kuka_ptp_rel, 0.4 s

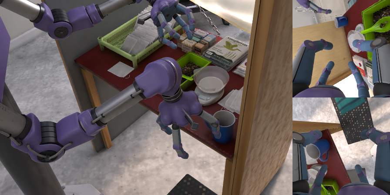R joints 18 -6 100 126 126 -11, 628 -235 135, 29 -5 -96, -78 57 -26, 148, tips 0 -84 179, 84 0 179, 0 84 179, -84 0 179. L joints 31 15 71 106 -99 -7, 729 171 228, 31 -85 -43, -66 14 -74, 84, tips 0 57 179, 46 0 179, 0 -46 179, -46 0 179. Camera 414 -888 969, 9 71 -69, 97 -22 -10

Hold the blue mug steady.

R: PTP_REL {A1 -0.79, A2 1.68, A3 -0.48, A4 8.76, A5 -8.57, A6 -8.65}
R: GRIP(148.2)
L: PTP_REL {A1 2.33, A2 -2.40, A3 -1.57, A4 -4.37, A5 -8.67, A6 -8.80}
L: GRIP(52.6)
L: SET_thumb({thumb_x 0.0, thumb_y -16.8, thumb_z -1.0})
L: SET_index({index_x -8.0, index_y 0.0, index_z -0.8})
L: SET_middle({middle_x 0.0, middle_y 8.0, middle_z -0.8})
L: SET_ring({ring_x 8.0, ring_y 0.0, ring_z -0.8})
